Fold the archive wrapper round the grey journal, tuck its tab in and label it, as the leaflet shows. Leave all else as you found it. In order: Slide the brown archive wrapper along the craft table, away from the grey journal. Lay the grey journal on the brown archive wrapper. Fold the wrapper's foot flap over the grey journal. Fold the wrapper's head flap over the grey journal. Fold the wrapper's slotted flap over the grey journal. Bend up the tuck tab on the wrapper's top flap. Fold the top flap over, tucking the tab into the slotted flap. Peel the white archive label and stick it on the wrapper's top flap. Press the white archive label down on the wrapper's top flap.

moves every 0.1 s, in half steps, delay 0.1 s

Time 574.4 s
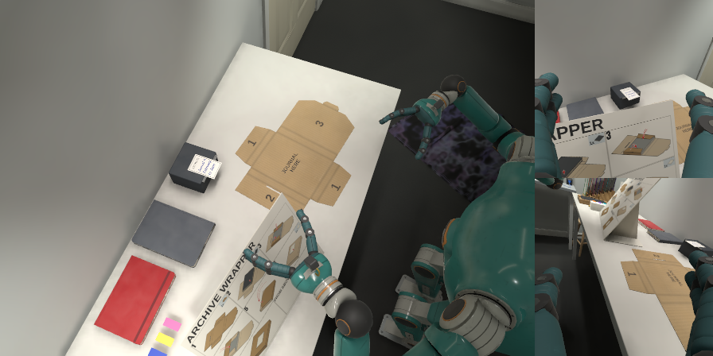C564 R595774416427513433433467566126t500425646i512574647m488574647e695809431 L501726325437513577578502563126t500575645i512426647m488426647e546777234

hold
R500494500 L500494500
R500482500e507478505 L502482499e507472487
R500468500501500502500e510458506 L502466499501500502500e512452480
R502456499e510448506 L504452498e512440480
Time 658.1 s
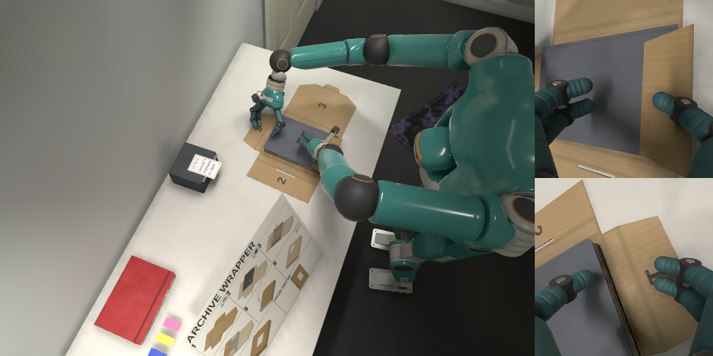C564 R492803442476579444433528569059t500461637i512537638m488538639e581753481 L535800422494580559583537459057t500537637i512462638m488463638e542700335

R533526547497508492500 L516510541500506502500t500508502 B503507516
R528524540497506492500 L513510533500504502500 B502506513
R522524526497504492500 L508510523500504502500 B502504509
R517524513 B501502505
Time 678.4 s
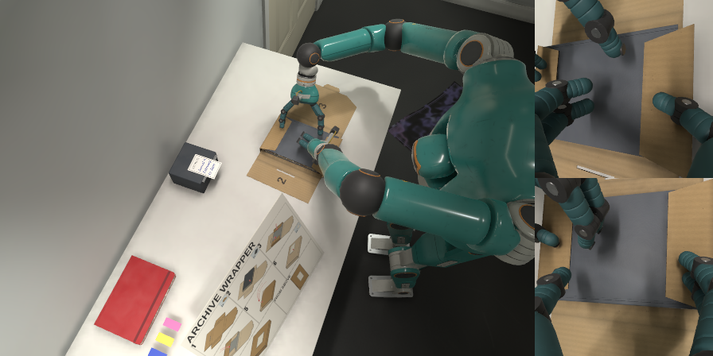C564 R523796440491585449408513537116t500434646i512565647m488571645e597754497 L534800422494580560583537459058t500537636i512462638m488463638e545698338

R508516498507500512500t500495500i500505500m500504500 Lt500507502
R510518495505500512500t500496500
R510520495505500512500t500495500i500505500m500503501
R508520498505500512500
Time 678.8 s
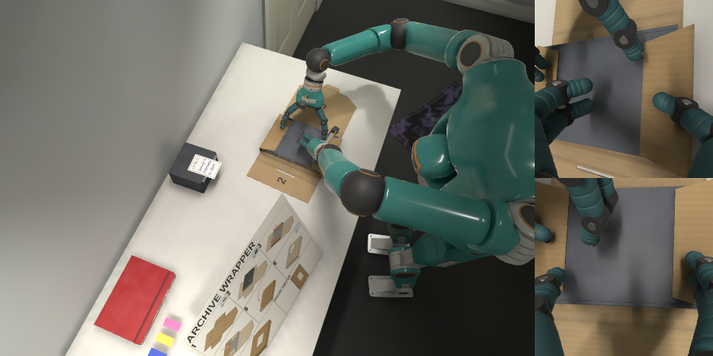C564 R525799439483587454407502538126t500428646i512571647m488577645e602755499 L534800422494580560583537459058t500537636i512462638m488463638e545698338

R504514500m500499502
Rm500496502
hold
Rm500494502
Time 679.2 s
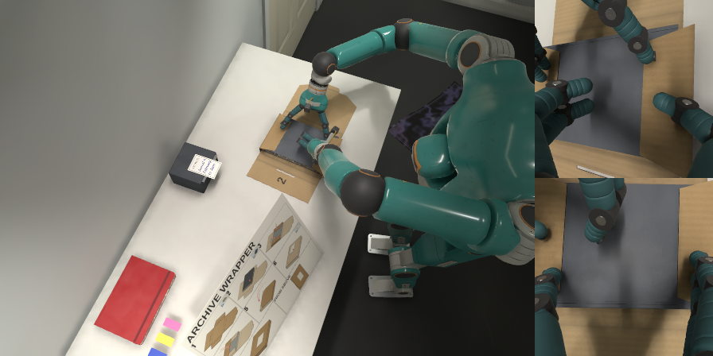C564 R525800439478587455408496538126t500425646i512574647m488580645e605756500 L534800422494580560583537459058t500537636i512462638m488463638e545699338

Rm500494502 L498510500
R500512500m500492502 L498494500t500506503
R502516500t500501500m500491502 L498478500500498500500
R502518500m500490503 L496478498502490496500
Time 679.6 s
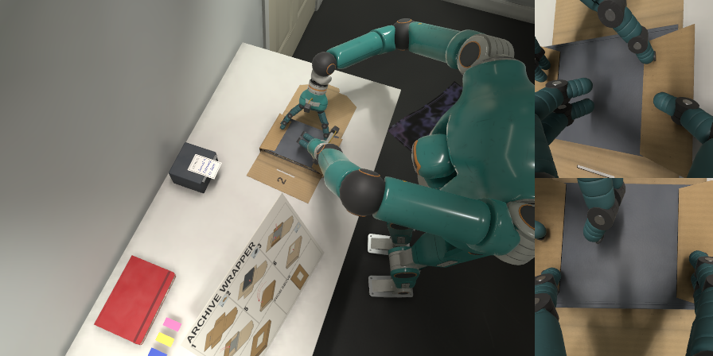C564 R525800439478587455408496538126t500423645i512574647m488579645e605757500 L534800422494580559583537459060t500540637i512462638m488463638e545698338

R504518500500498498500t500503501m500490503 L494488494504482492500t500497499i500501499
Rm500489504 L493498486503474488500t500496498
Rt500504502m500488505 L489498479503470486500t500496498
R504516500t500505502m500487505 L486500473505468486500
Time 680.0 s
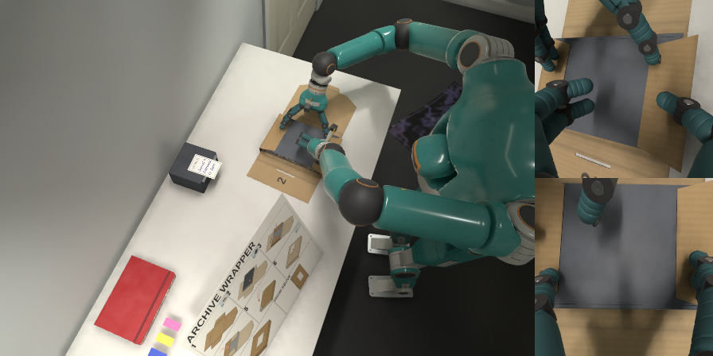C564 R525800439477586455408495538126t500422644i512574647m488579644e605757500 L533797421491580560590532470060t500540637i512463638m488463638e543700331

Rm500486505 L484500471505466486500t500499500
Rt500506502m500485506 L486500473505468484500t500499499m500501499
Rm500484506 L486498473505468484500
Rm500484506 L486496473503468484500
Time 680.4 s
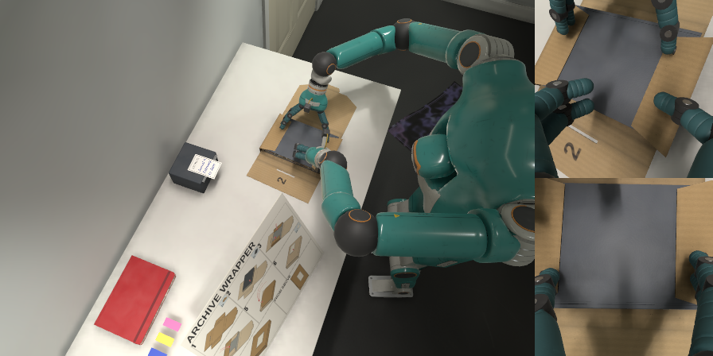C564 R525800439477587455408495538126t500423644i512574647m488578644e605757500 L531797414485579559597522495058t500538636i512463637m488463638e542708318

Rt500507503m500483506 L484494471503468484500
Rm500482506 L484494471505468484500i500501499m500500499
L486496469505468484500
Rt500508504m500481507 L486498471503468486500i500500499e504510470
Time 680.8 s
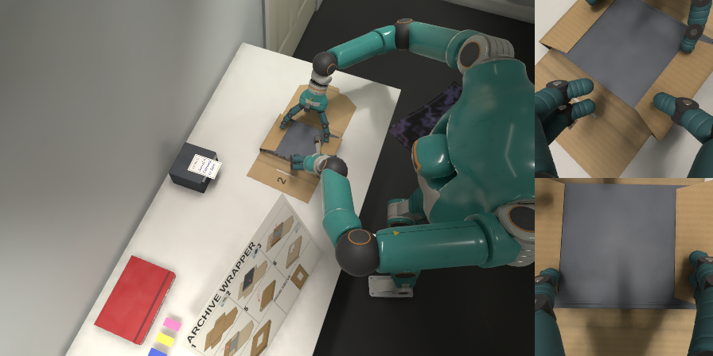C564 R525800439477586455408495538126t500423644i512574647m488577645e605757500 L528795408480579558598510520057t500538635i512464637m488464637e542712309

L484500471503468486500t500499500
Rt500509504m500481507 L484502471505468484500t500499499i500500499m500501499
Rt500509503m500480506 L484506469505468484500
L484506469503468484500
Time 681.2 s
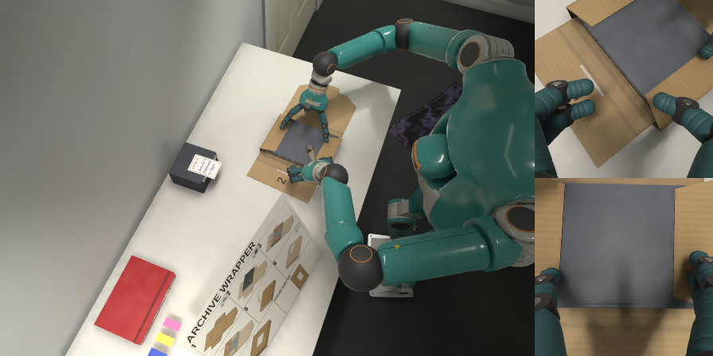C564 R525800439477586456408495538126t500423645i512574647m488576646e605757500 L525795401476580555590498543056t500537635i512464636m488464636e543715302

Rt500509503m500480506 L484508471503468484500
Rt500509503 L486510473503468484500i500501499
Rt500509503 L486510475505468486500t500500499
Rm500481505 L486510475505468486500
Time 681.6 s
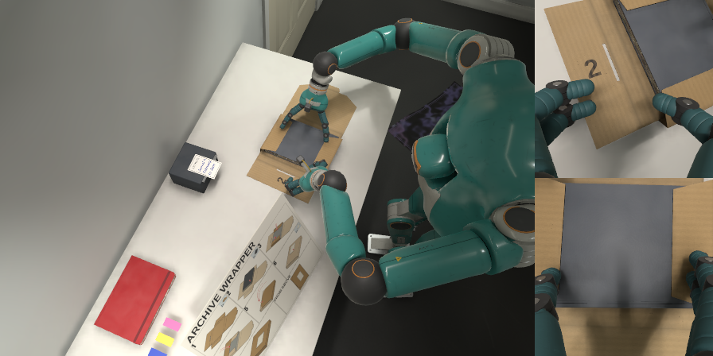C564 R525800439476586456408494538126t500424645i512574647m488575647e605757500 L521796394473582550576486564055t500537634i512465635m488465635e545719297

Rm500480505 L484512475503468484500t500499500
Rt500510503 L487514477503468484500t500499499i500500499m500501499e503510490
L489516481503468486500e504512492
Rm500482505 L491520487503472486500m500500499
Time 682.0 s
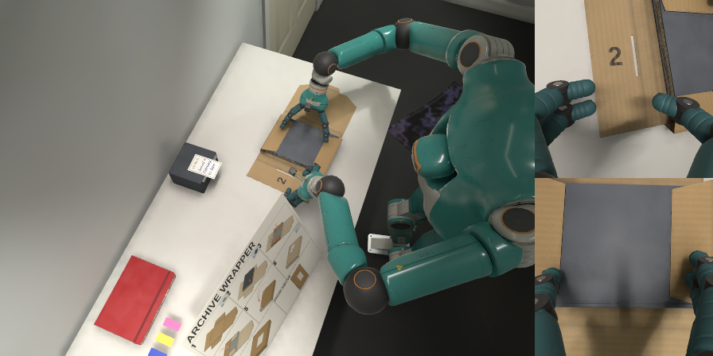C564 R525800439476586456408494538126t500424645i512574647m488573647e605757500 L519799389470584546556476579053t500536634i512465635m488465635e546722293

L494520494503478490500
L498522498502488494500
Rm500483505 L498526500
L498526500
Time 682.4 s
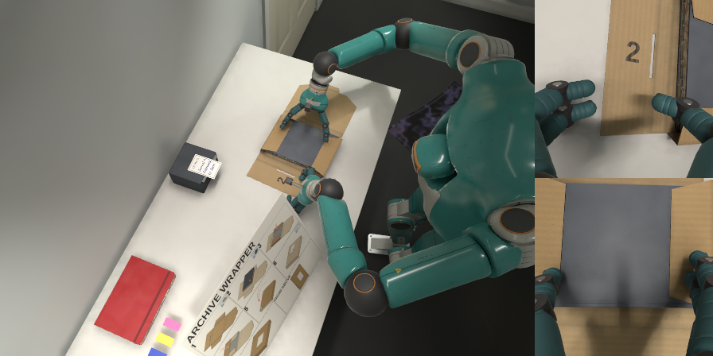C564 R525800439476587456408494538126t500425645i512574647m488573647e605757500 L518803387470585543540471587053t500535633i512465634m488465634e547726293

L498524500
Rt500509504 L498514500
Rm500484505
L500506502
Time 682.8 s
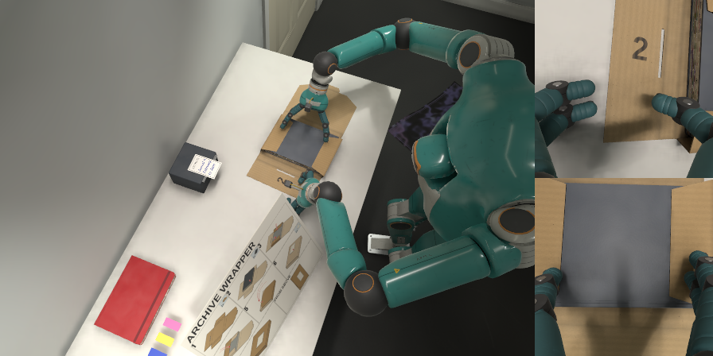C564 R525800439477587456408494538126t500425645i512574647m488573647e605756500 L518807386469585543540471587052t500536633i512465634m488466633e548729294

Rt500508503
L500504504
Rm500485505 L507504514
L513504523m500498501
L513504521m500498502
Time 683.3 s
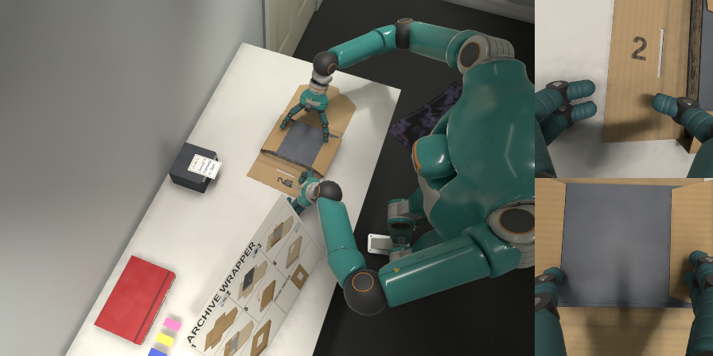C564 R525800439477587456408494538126t500426646i512574647m488573647e605756500 L518807387469585542540471587053t500536633i512465634m488466633e547729295

Rt500507502 L507504516
Rm500486504 L505504512
hold
L502500508m500502502
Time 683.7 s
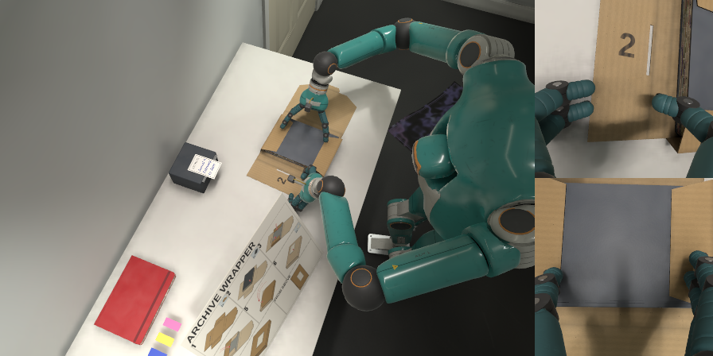C564 R525800439477587456408494538126t500426646i512574647m488573647e605756500 L520807390469585542540472587055t500536633i512465634m488462634e547730297

L502492506m500504502
Rt500507502 L502482506506502498500m500505501
Rm500487504 L500472508508502498500m500507499
L503466514508500498500m500508499e498478496
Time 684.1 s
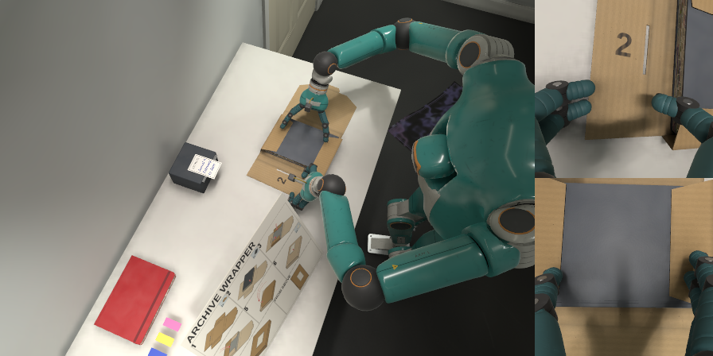C564 R525800439476587456408494538126t500425646i512574647m488573647e605757500 L520805391470585543540470587056t500535633i512465634m488460636e547729296

Rt500506503 L507462518508500496500m500509498
L509462523508502496500m500511498
L514468529508502496500m500512497
Rm500488503 L516474533510502495500m500513497
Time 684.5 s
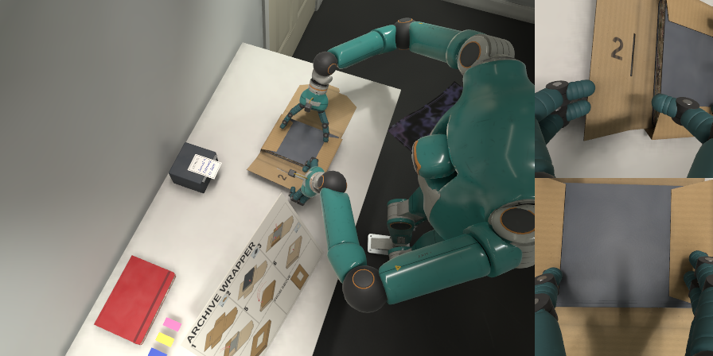C564 R525800439476587456408494538126t500425646i512574647m488573647e605756500 L521797392472584546539466585056t500535633i512465634m488459635e546725295

Rt500506502 L518482535510500495500m500512498
Rm500489503 L518488535508500496500m500509499
L518494531508500496500
L512494525508500498500m500502500
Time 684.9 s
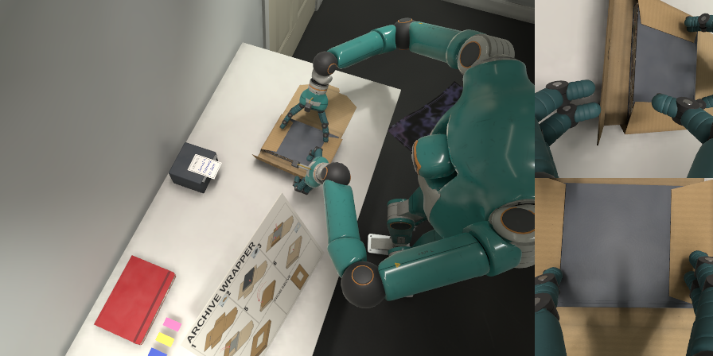C564 R525800439477587456408494538126t500425646i512574647m488573647e605756500 L525792399474582551539461583050t500536633i512465634m488471632e546724298

L509496521506502498500m500499501
Rm500489504 L507500518m500498501
Rm500490504 L503508512498500500500m500497501
Rt500506502 L502526508m500497501
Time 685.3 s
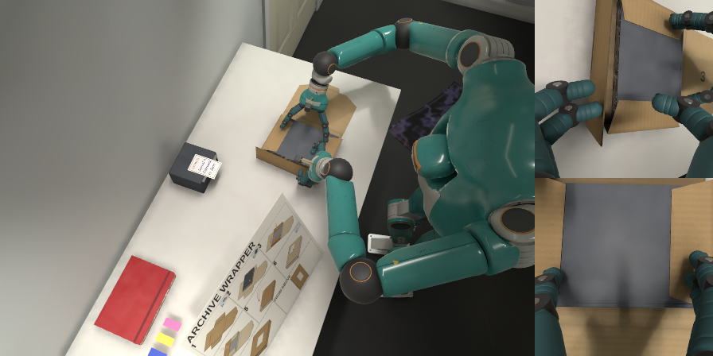C564 R525800439477587456408494538126t500425646i512574647m488573647e605756500 L527791404475580554539457582050t500536633i512465634m488471633e545726300

Rt500505501 L500542506496500502500i500500501m500496502
L498556502494498502500m500497502
Rm500490503 L498562500492500502500t500500501m500497502e503528520
L498552500t500501501m500499501e503522514
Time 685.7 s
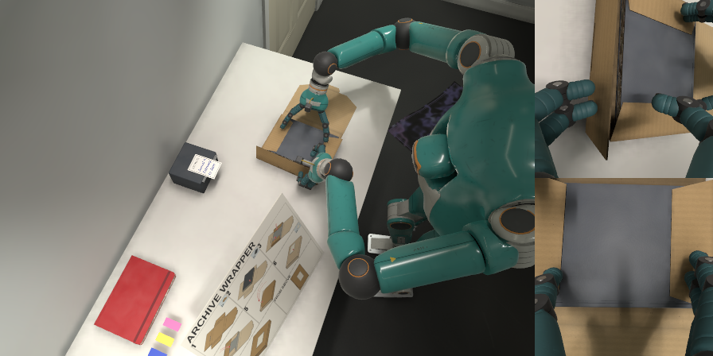C564 R525800439477587456408494538126t500425645i512574647m488573647e605756500 L527799405474582551539460583053t500535633i512465635m488466635e546731303

L500532504e502518508
Rt500505502 L502516506m500501499
Rm500491503 L504508508m500501500
L505508512m500502500
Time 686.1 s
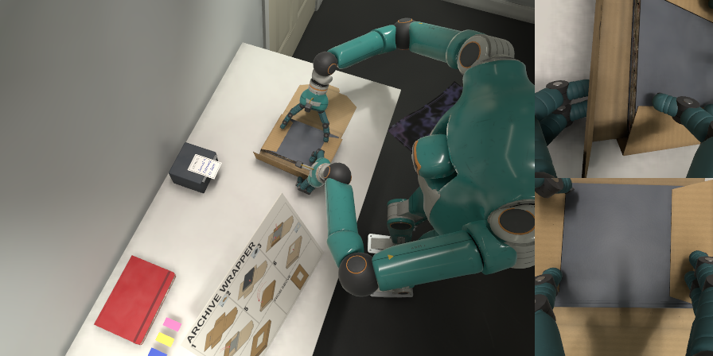C564 R525800439477587456408494538126t500425645i512574647m488573647e605756500 L527806404473583549540463584055t500536634i512465635m488463635e546734305

L507506514
L507506512
Lm500504501
Rm500491503 L505500510m500506501
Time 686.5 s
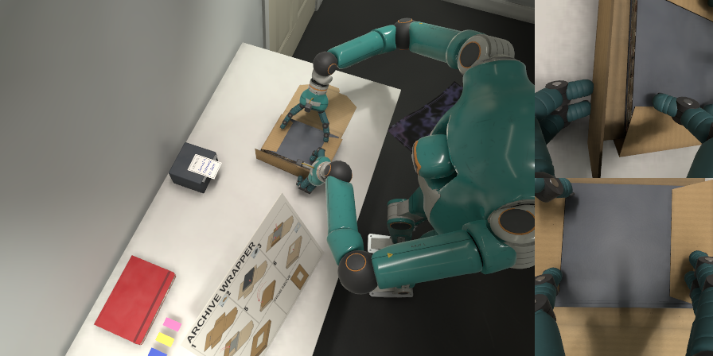C564 R525800439477587456408494538126t500425645i512574647m488573647e605756500 L528806405473583549540464584056t500536634i512465635m488461634e546734306

L507494510
L507486512m500507501
Rm500492503 L507480514i500501499m500509500
Rt500504503 L507480518m500511499
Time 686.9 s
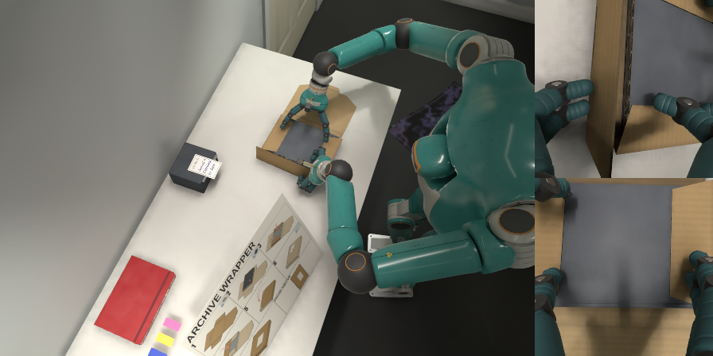C564 R525800439477587456408494538126t500425645i512574647m488573647e605757500 L528805406473583549540463584057t500536634i512464635m488459636e546734306

L509480519t500501501i500499501m500511500
Rt500505503 L511480521504500498500m500512501
Rt500505502 L511482521506500498500t500502503i500497504m500510503
Rt500504501 L511482521506498498500
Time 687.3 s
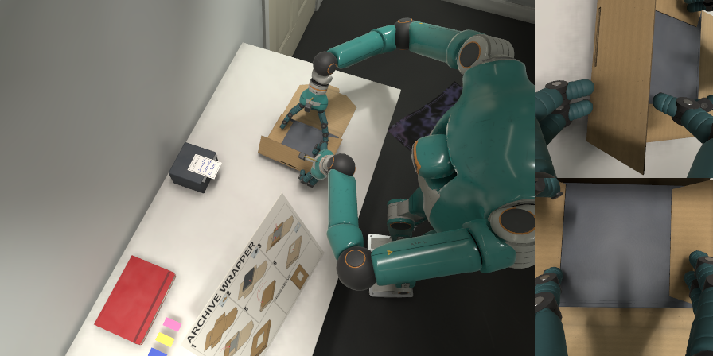C564 R525800439477587456408494538126t500426647i512574647m488573647e605756500 L530800409473583550540463584057t500537635i512464635m488463636e545732308

L511482523506498498500i500499502
Rm500493503 L514488527
L516494531
Rt500503501m500493502 L516500533m500514498
